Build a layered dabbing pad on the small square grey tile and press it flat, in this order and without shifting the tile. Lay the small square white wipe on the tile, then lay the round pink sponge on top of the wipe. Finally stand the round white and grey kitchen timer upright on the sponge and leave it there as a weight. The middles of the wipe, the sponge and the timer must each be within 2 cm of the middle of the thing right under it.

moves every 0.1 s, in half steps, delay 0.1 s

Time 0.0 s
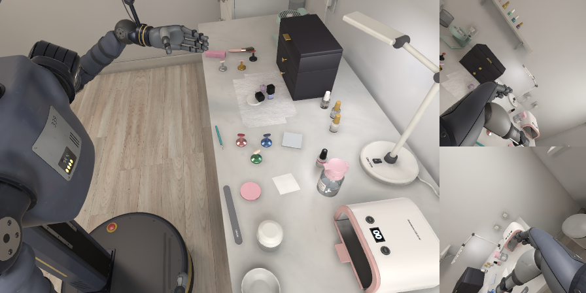C549 R489612276541505591589521459096t515488623i521606624m504606625r487607622l472604602e403668269 L468596435556503417418491444096t515512623i521394624m504394625r487393622l472396602e353638459

hold
Lm500502500
Li498500500m500519499r500511501l500502501
Li496500500m500544485r500542494l502524507
Li495500500m502554462r502563467l506554496
Lm502540457r503550448l507560468
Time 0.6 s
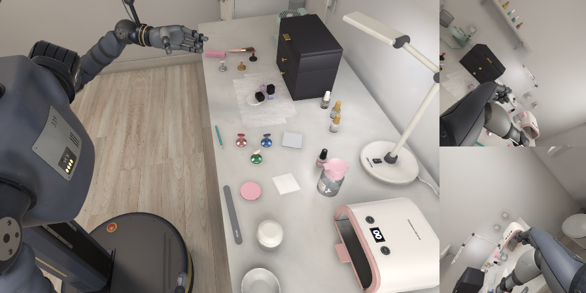C549 R489612276541505591589521459096t515488623i521606624m504606625r487607622l472604602e403668269 L468596435556503417418491444080t515512623i517394624m504440608r488439612l474425609e353638459

Li498500500m502516470l505537455
Ll501510466
Lm500501494l500500486
Lt500499500i500501500m500500496r500499495l500499494
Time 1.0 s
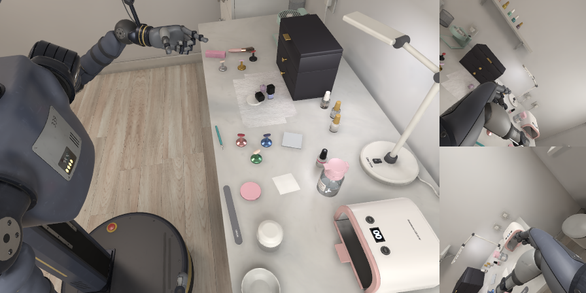C549 R489612276541505591589521459096t515488623i521606624m504606625r487607622l472604602e403668269 L468596435556503417418491444072t515512623i515395624m506456578r490461571l478462564e353638459

L508504489503500501500t500491501i500509501m500500497
L523510474508502503500t500486501i500512501
L540518459514504507500t500486499i500512499
L550524447520504510500t500493499i500507499
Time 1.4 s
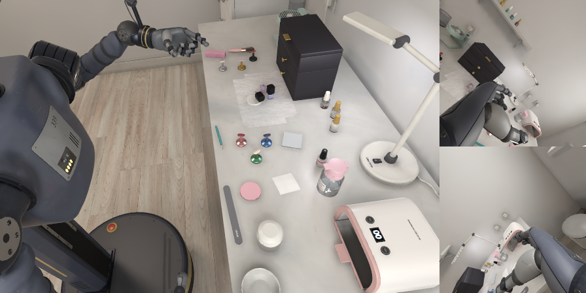C549 R489612276541505591589521459096t515488623i521606624m504606625r487607622l472604602e403668269 L472599430555509417417493445052t515499624i515408625m506456575r490460566l479461560e357634464

L559528437528506513500t500497498i500504498
L566528429535508514500t500496501i500505501m500500499r500500499l500500499
L560526439534508515500t500499499i500500499r499500500
L538518462523504511500t501500499r499500500
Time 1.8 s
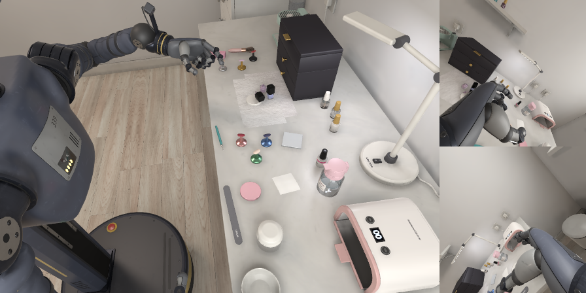C549 R489612276541505591589521459096t515488623i521606624m504606625r487607622l472604602e403668269 L484605417549530418415496448045t515494623i516413624m506456574r490460566l478461559e370623476

L519510480514502507500t499501499r500500501l501500500e537436527
L512506483511502504500r501500500e528432522
L515506484511502504500e532436516
L516506483509502505500e532452511
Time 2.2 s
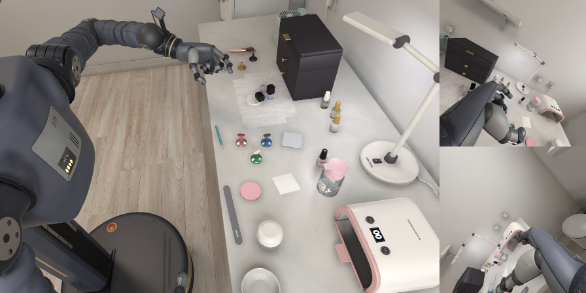C549 R489612276541505591589521459096t515488623i521606624m504606625r487607622l472604602e403668269 L489608412545542421414498450047t515495622i516411623m506456574r490460566l479461559e382603484

L514506487509500505500e531482505
L515508489512500506500t499500500e537522498
L515508484512502506500e544550490
L516508482509504505500e544554486
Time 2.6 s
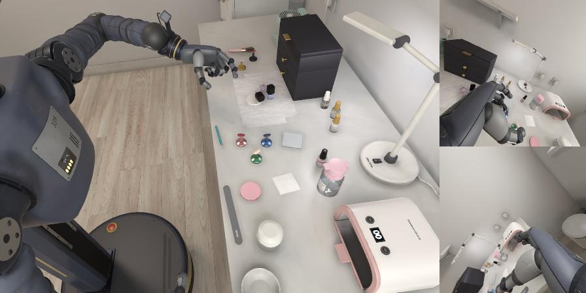C549 R489612276541505591589521459096t515488623i521606624m504606625r487607622l472604602e403668269 L492610409543550425413499450046t514495622i516411623m506456574r491460566l479461559e391606484

L523512474516504506500e568572475
L541520456528506513500t501500500e619588453
L557528438539510517500e655570434
L565534427545512521500
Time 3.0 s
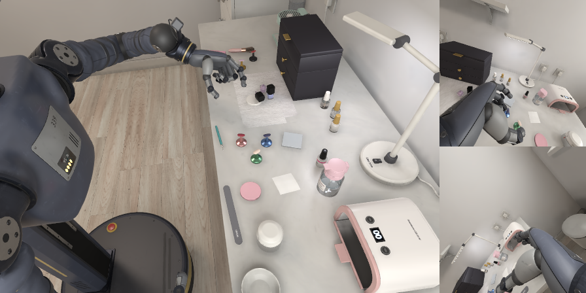C549 R489612277541505591589521459096t515488623i521606624m504606625r487607622l472604602e403668269 L500615400534567434411500455046t514495622i516411623m506456574r491460566l479461559e413621474

L567538422550510523500t499500500
L570542418552510522500
L572548418551512520500
L574556417548510522500t501500500
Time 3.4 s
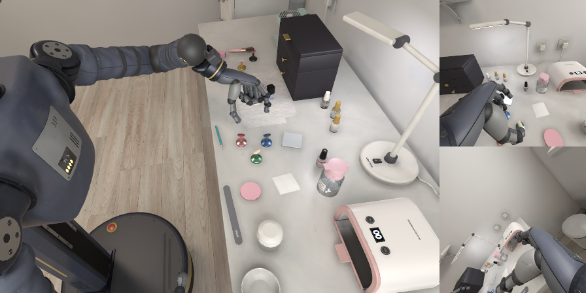C549 R489612276541505591589521459096t515488623i521606624m504606625r487607622l472604602e403668269 L513624386518589457408501462046t514495622i516411623m506456574r491460566l479461559e438621460

L572564418544508519500
L566568425538508515500
L556568436527506511500
L544566453516502506500t499500500e526500437
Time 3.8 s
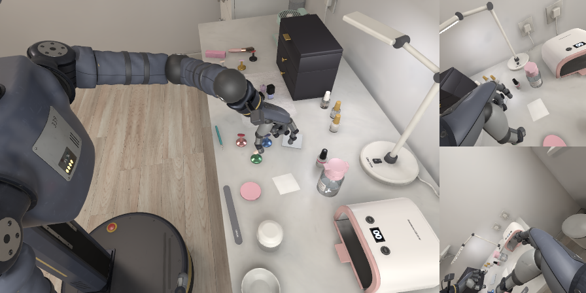C549 R489612276541505591589521459096t515488623i521606624m504606625r487607622l472604602e403668269 L527638370503599487405499469046t515495622i516411623m506456574r491460566l479461559e458617436

L531564468505500502500
L518556483t500501500
L509546491
L504526498
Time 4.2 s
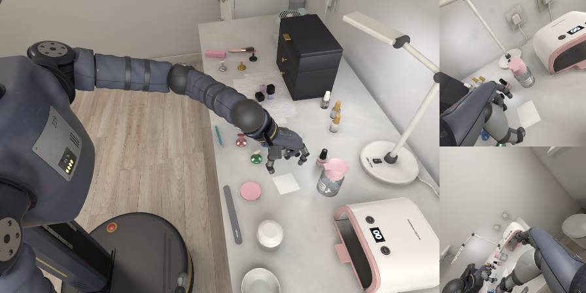C549 R489612276541505591589521459096t515488623i521606624m504606625r487607622l472604602e403668269 L532651364501600492405498469047t514495622i516411623m506456574r491460566l479461559e462618425

L500508500t499500500
hold
hold
L504520498t501500499
L506540495
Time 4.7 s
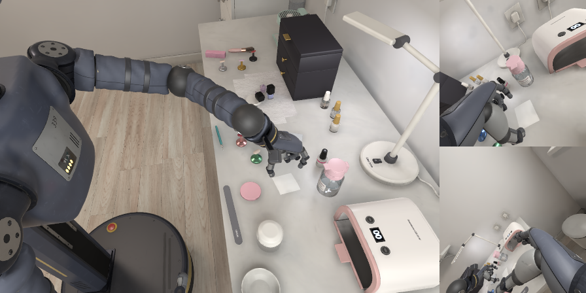C549 R489612276541505591589521459096t515488623i521606624m504606625r487607622l472604602e403668269 L533653364501600491405498469047t514495622i516411623m506456574r491460566l479461559e461620425

L506552495t501500500
L504554498
L500544500t499500500
L500530500t499500500
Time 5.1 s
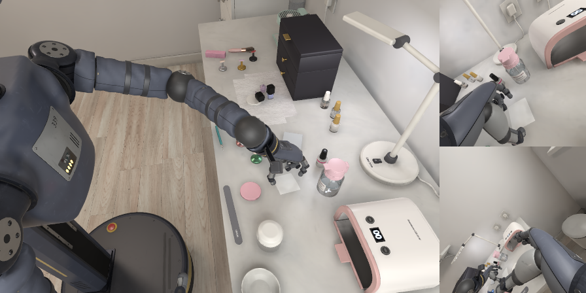C549 R489612276541505591589521459096t515488623i521606624m504606625r487607622l472604602e403668269 L534663363501600491405498469047t515495622i516411623m506456574r491460566l479461559e460624423

L500514500
Lt501500500
hold
Lt500501500
Lt500499498i499504495
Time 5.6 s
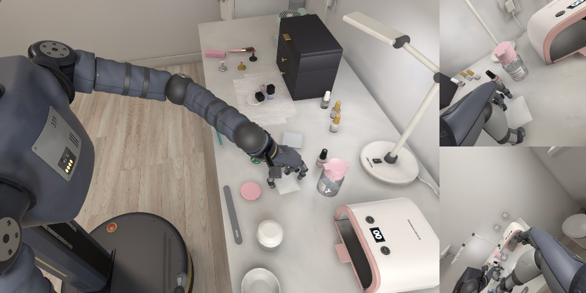C549 R488612276541505591589521459096t515488623i521606624m504606625r487607622l472604602e403668269 L534666363502600491405499469046t514495622i515411623m506456574r491460566l479461559e459626423

L498518501t501496493i500505492e499500503
L498526501t501494492i500505492
L501526502t502493492i500504493
L504524503t501494495i500501499
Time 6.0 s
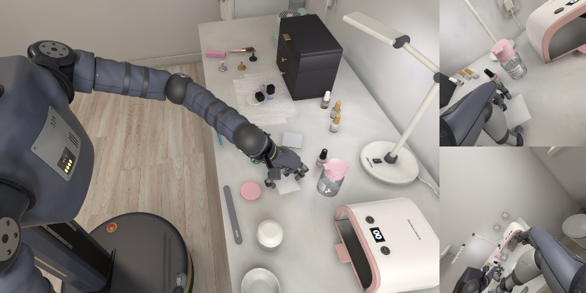C549 R488612276541505591589521459096t515488623i521606624m504606625r487607622l472604602e403668269 L534668363501600491405498469038t515490613i515418613m506456574r491460566l479461559e459626423

L504520503t500495499i500504499m500500499r499500499l500500499
L501518502501500502500t500495500i500505499m500500497r500500497l500500497
Lr500500497
Lm500500497r500500497l501500497
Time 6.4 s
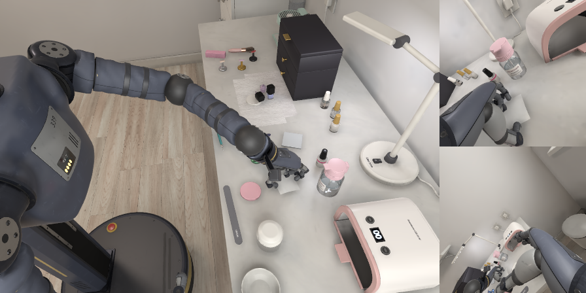C549 R488612276541505591589521459096t515488623i521606624m504606625r487607622l472604602e403668269 L534669363501600491405498469032t515487610i516423611m506456571r490460563l479461557e459626423

L500516504501500502500t500496500i500501499m500500497r500500497
Li500501499m500500497r500500497l500499498
hold
Lt500496500m500500497r500499498l500499498
L499512503
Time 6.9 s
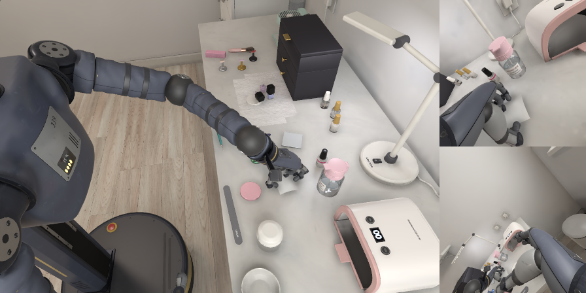C549 R488612276541505591589521459096t515488623i521606624m504606625r487607622l472604602e403668269 L534669363500600490405497469031t515486609i516424609m506456568r490460560l479460554e459626423

L499504503t500496499i500501499l500499499
L499494503m500500499r499499499
L501476502t501495497i501503497
L500456500r500499499l500500499
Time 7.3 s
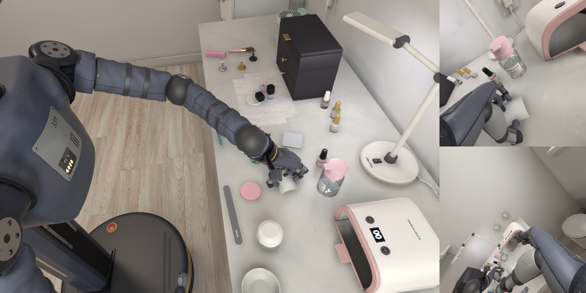C549 R489612276541505591589521459096t515488623i521606624m504606625r487607622l472604602e403668269 L534667363500600491405497469025t515481608i516426608m506456565r490459559l478459553e459625423

L500444500t501497498i501504499r500499499
L500444500i500502500
L500466500m500500501r500500501l501500501
L500488500m500500502r500500502l501501502
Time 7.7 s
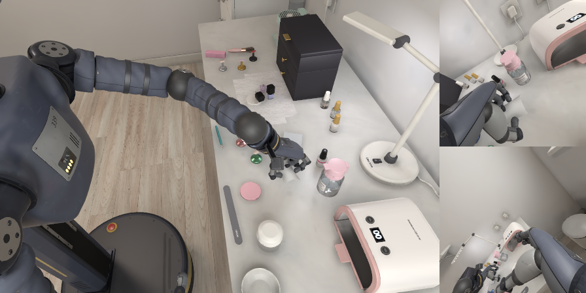C549 R489612276541505591589521459096t515488623i521606624m504606625r487607622l472604602e403668269 L534657363500600491405497469021t516478606i517429607m506456565r490458558l478459552e461622423

Li500500501m500500503r500501503l501501503
Lm500500503r500501503l500501503
Lm500500503r500501503
Lm500500503l500500502
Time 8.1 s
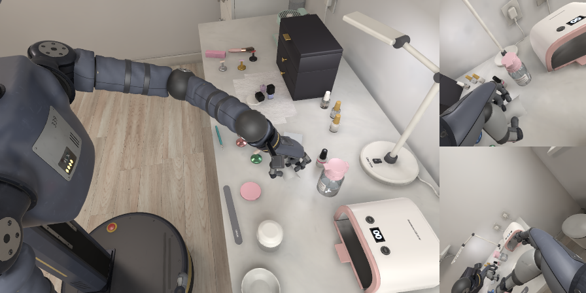C549 R489612276541505591589521459096t515488623i521606624m504606625r487607622l472604602e403668269 L534657363500600491405497469021t516478606i517429607m506456569r490459561l479460555e461621423

Lr500500502
Lm500500502l500500502
hold
L501490506500504500500r500500501
L505474515500508500500m500500501
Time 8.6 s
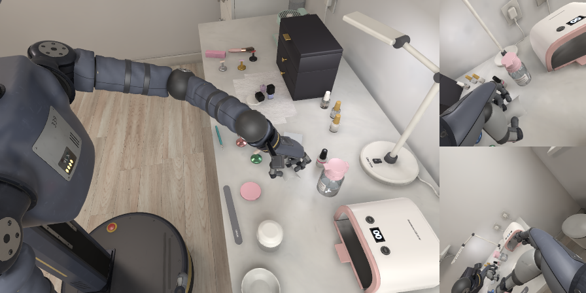C549 R489612276541505591589521459096t515488623i521606624m504606625r487607622l472604602e403668269 L534657363500600491405497469021t516478606i517429607m506456572r490459564l478460558e461621423

L510468535500514500500e497478537
L514472553500522500500
L517480565499530498500
L518490567499534498500
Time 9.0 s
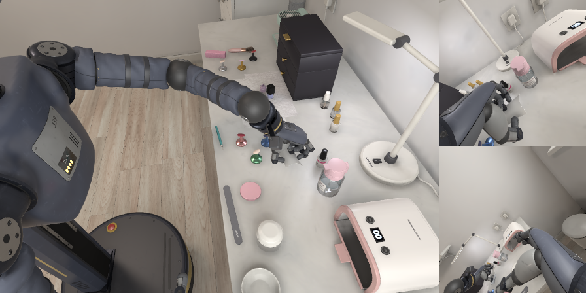C549 R489612276541505591589521459096t515488623i521606624m504606625r487607622l472604602e403668269 L536651372499600491402497482021t516478606i517429607m506456573r490459564l478460558e460618430

L516500567499534498500
L518504567500534500500
L519512568500534500500
L520520570499534498500
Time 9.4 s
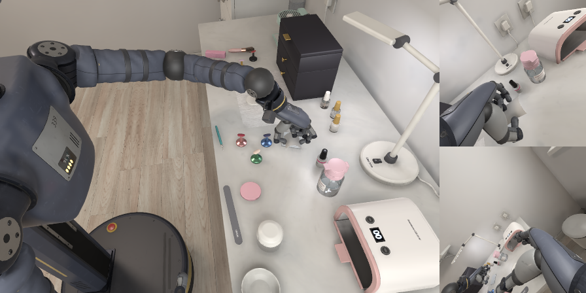C549 R489612276541505591589521459096t515488623i521606624m504606625r487607622l472604602e403668269 L540650386497600491400498508021t516478606i517429607m506456573r490459564l478460558e456616441

L518532571499528498500
L515542566499522498500
L512548549500512500500
L508548532502504499500
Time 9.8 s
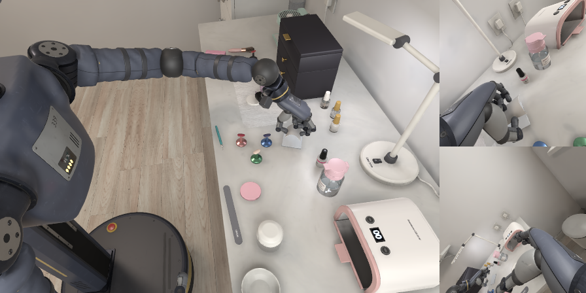C549 R489612276541505591589521459096t515488623i521606624m504606625r487607622l472604602e403668269 L544658401496600491404499527021t516478606i517429607m506456573r490459564l478460558e452617447

L505540515e496508500
L501530506
L501516502
hold
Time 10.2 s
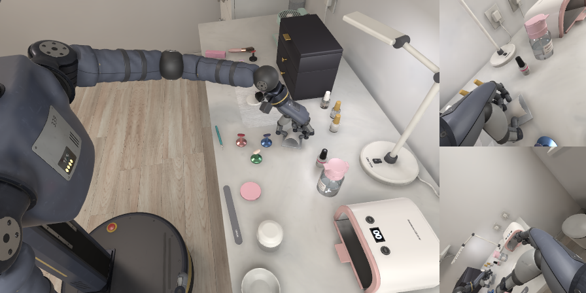C549 R489612276541505591589521459096t515488623i521606624m504606625r487607622l472604602e403667269 L545666404497600492404499528021t516478606i517429607m506456573r490459564l478460558e450620447

hold
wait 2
L498498501
L498496501498502501500t500501502i499498502m500500501r500500501l501501501
Lt500505506i499493507
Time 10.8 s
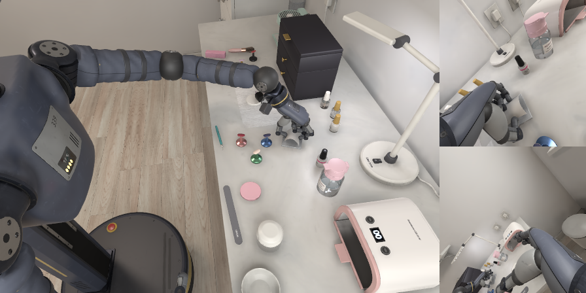C549 R489612276541505591589521459096t515488623i521606624m504606625r487607622l472604602e403667269 L545666404497600492404499528021t516478606i517429608m506456573r490459564l478460558e450620447

L500498500500500500500t499512510i499490508m500500501r500500501
L500496500t498511508i499489507m500500501
L500494500i499493504
L500490500t499503502
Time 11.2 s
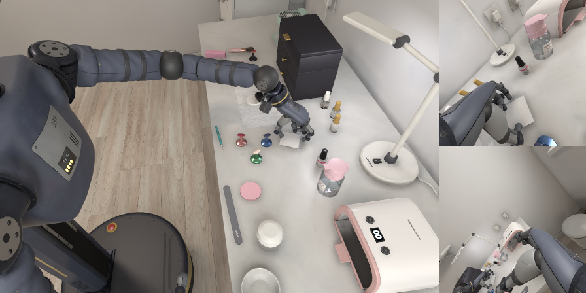C549 R489612276541505591589521459096t515488623i521606624m504606625r487607622l472604602e403667269 L545665404497600492404499528038t515490616i515417617m506456574r490460566l479461559e450620447

L500488500
L500486500t501501501
L500486500
L500480500
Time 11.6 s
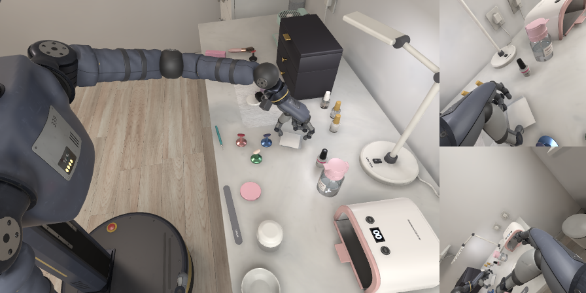C549 R489612276541505591589521459096t515488623i521606624m504606625r487607622l472604602e403667269 L545663404497600492404499528041t515492618i515415618m506456574r490460566l479461559e451619447

L497474499
L487472486
L477472471
L463478454500504500500
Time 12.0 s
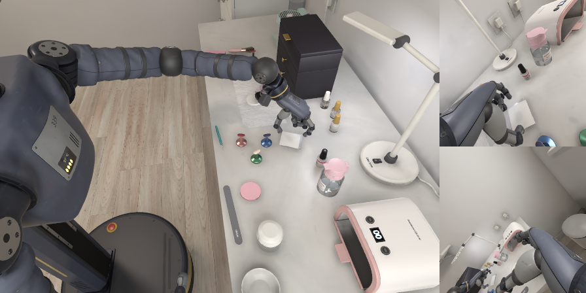C549 R489612276541505591589521459096t515488623i521606624m504606625r487607622l472604602e403667269 L543657402497600492404499528042t515492618i515415618m506456574r490460566l479461559e451617448

L451482439500510500500
L442488428499518503500
L437490423499522503500
L436494420497526504500e499504498
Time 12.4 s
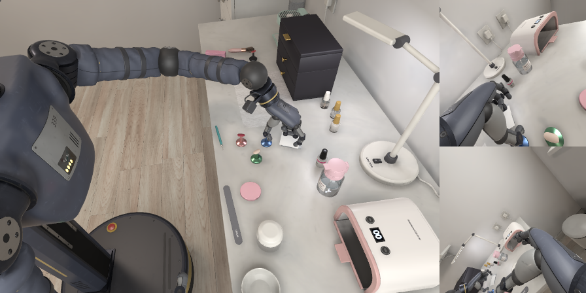C549 R489612276541505591589521459096t515488623i521606624m504606625r487607622l472604602e403667269 L532654388496600492407499537042t515492618i515415618m506456574r490460566l479461559e449618450

L436496420496528502500
L437498422496528502500
L437500423499526503500
L444500429499522503500
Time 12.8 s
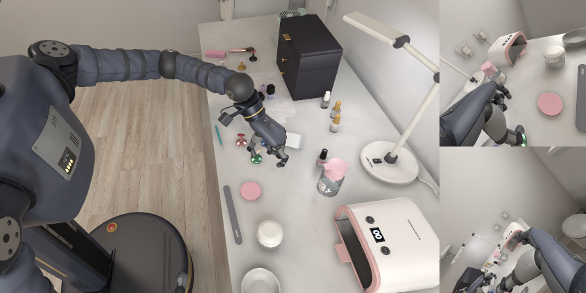C549 R489612276541505591589521459096t515488623i521606624m504606625r487607622l472604602e403668269 L516653369492599492418498557042t515492618i515415618m506456574r490460566l479461559e450620447

L453502438498516501500
L463506454498512501500
L472506469
L485504483
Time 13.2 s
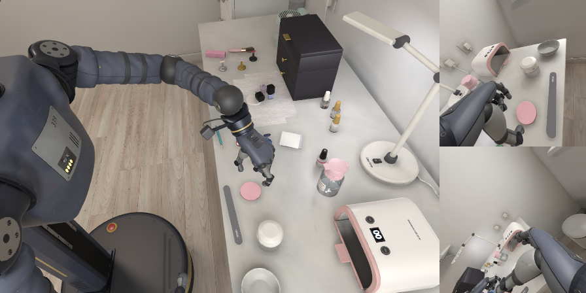C549 R489612276541505591589521459096t515488623i521606624m504606625r487607622l472604602e403668269 L508654359491599492423498564042t515492618i515415618m506456574r490460566l479461559e451623444

L497502493500502500500
hold
hold
L503516501t500502503i500497505
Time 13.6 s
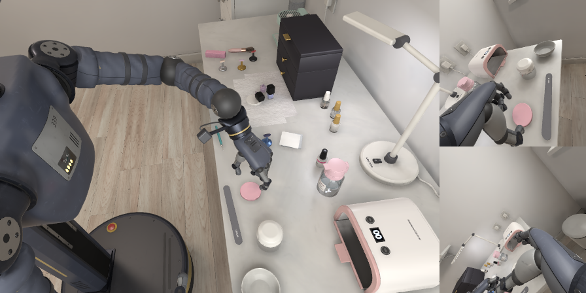C549 R489612276541505591589521459096t515488623i521606624m504606625r487607622l472604602e403668269 L507654358491599492424498565042t515492618i515415618m506456574r490460566l479461559e451623444

L504536498498498501500t500503504
L502548499
L500546500
L501536502
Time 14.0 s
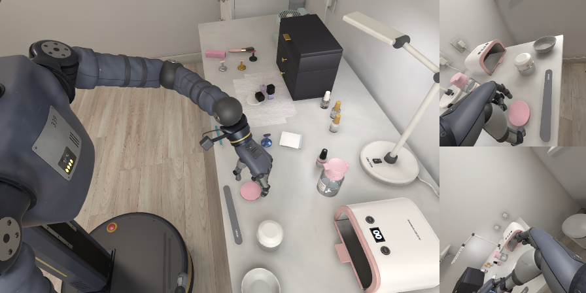C549 R489612276541505591589521459096t515488623i521606624m504606625r487607622l472604602e403668269 L508662357491599491423498564046t515495621i515411623m506456574r490460566l479461559e450626443

L500526500
L500514500
hold
Lt498500501
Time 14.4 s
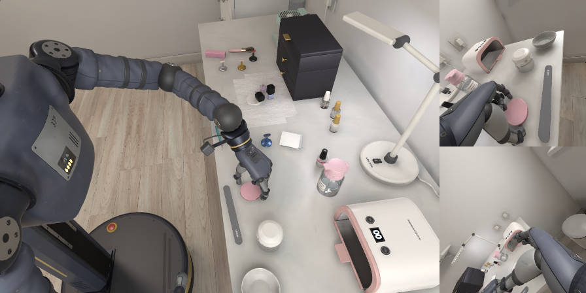C549 R488612276541505591589521459096t515488623i521606624m504606625r487607622l472604602e403667269 L508666357491599491423499564046t515495622i515412623m506456574r490460566l479461559e448628443

Li501499500
Lt499499499i501502495
L498518501501500502500t500496493i500504492
L498526501i500504492
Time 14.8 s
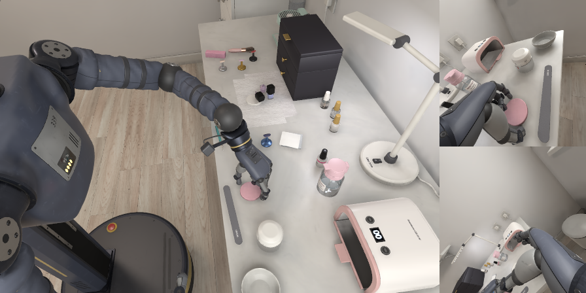C549 R488612276541505591589521459096t515488623i521606624m504606625r487607622l472604602e403667269 L508666357491599491423498564044t515494621i515414620m506456574r490460566l479461559e449628443

L500526500t500494491i500504492
L502524499500500500500t500493493i500503496e498502501
L502520499501500502500t499494499i500504500m500500499
L502516499t499494500i500505499m500500497r500500497l500500498
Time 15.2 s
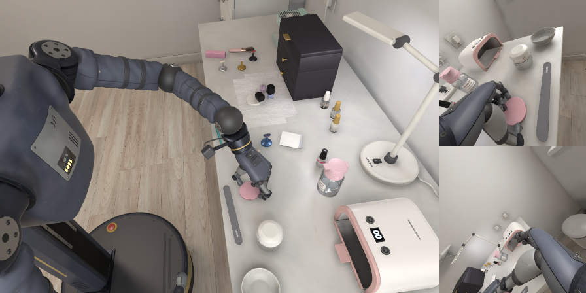C549 R488612276541505591589521459096t515488623i521606624m504606625r487607622l472604602e403667269 L508668357490599492423497564035t516488611i515420611m506456574r490460566l479461559e449628442

hold
L499516503501500502500t500494499m500500497r500500497l501500497
Lt500495500m500500497r500500497
Lt500495500i500501499m500500497l501499498
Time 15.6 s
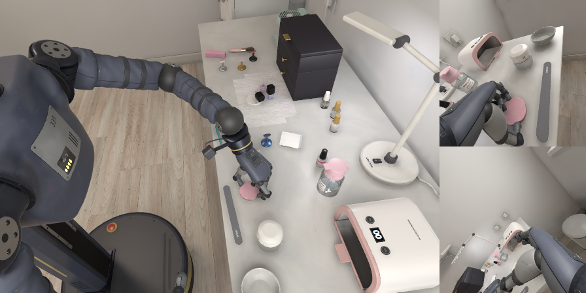C549 R488612276541505591589521459096t515488623i521606624m504606625r487607622l472604602e403667269 L508669357489599492423496564032t516487610i516424610m506456571r490460562l479461557e449628442

Lm500500497r500500497l500500498
Lt500497500m500500497l500500498
L500510500r499499498l500499498
L500502500t499496500m500500498
L500492500i500501499l500499499
L500474500t500497499r500499499l500499499
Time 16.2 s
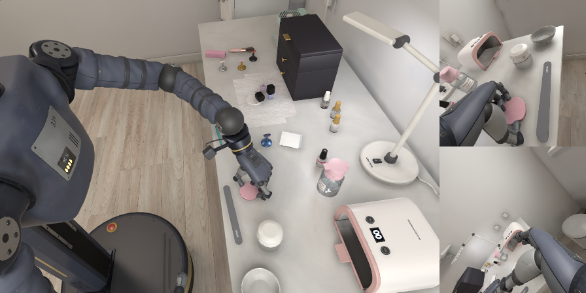C549 R489612276541505591589521459096t515488623i521606624m504606625r487607622l472604602e403668269 L508669357489599493423496564029t515484609i516424609m506456566r490459559l479460553e449628442

L500456500
L500446500t501497497i501503498m500499499r500499499
L500446500
L500464500
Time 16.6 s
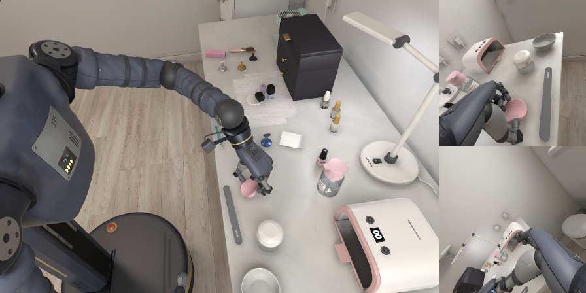C549 R489612276541505591589521459096t515488623i521606624m504606625r487607622l472604602e403667269 L508661357489599492423496564026t516481608i516425608m506456565r490458558l478459552e451625442

L500488500t500498499i500502500m500500501
Lt500499500m500501502r500500501l500500501
Lm500501503r500501502l500501502
Lm500501503r500501503l501501503
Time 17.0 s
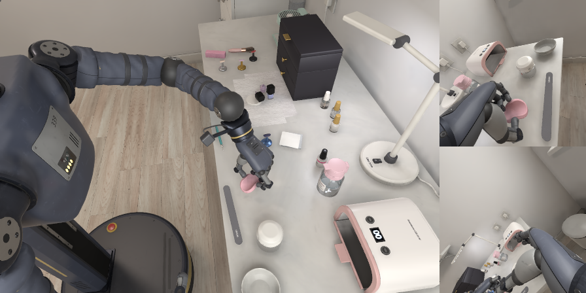C549 R489612276541505591589521459096t515488623i521606624m504606625r487607622l472604602e403667269 L508657357489599492423496564022t516479606i517428607m506455565r490458558l478459552e452623443

L500496500m500500503r500501503l501501503
L502482504500498500500i500500501m500500503r500500503
L507464510m500500503r500500503l500501502
L518454525500496500500
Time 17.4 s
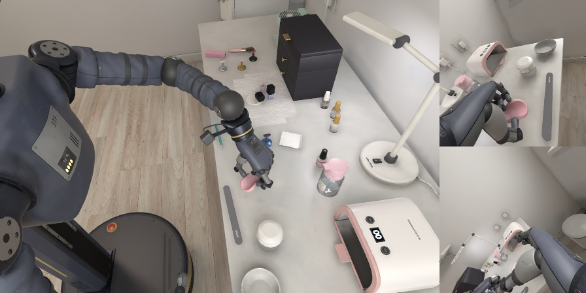C549 R489612276541505591589521459096t515488623i521606624m504606625r487607622l472604602e403667269 L508655358489599492423496564022t516479607i517428607m506456569r490459562l479460556e452622443

L530452541499492498500i500501500m500500502l500500501
L545458558499490498500r500500501l500500501
L553468570499490498500
L559480578499488498500t501499500m500500501
